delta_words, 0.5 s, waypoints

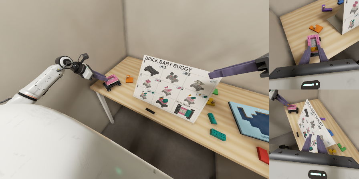R 312 216 276, -30 77 57, 88 0 47, 23. L -220 440 509, 52 75 40, 62 0 -79, 31. Base. Head 27 48. Camera 540, 0 74 67, 100 0 0

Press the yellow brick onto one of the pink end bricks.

R left 1 away 1 tipaway 0 L left 2 down 8 near 2 tipnear 2 tipleft 1 close 30 B500500500
